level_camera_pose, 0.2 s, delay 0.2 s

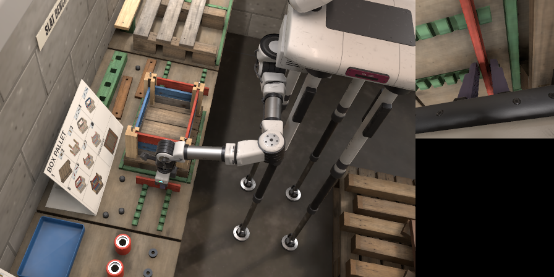R 11 1535 869, 0 100 0, 17 0 99, 20. Base. Camera 1583, 10 81 58, 99 -12 0
R503884467500600500517500599020 B500500500

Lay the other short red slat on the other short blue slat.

R503883467500600500517500599000
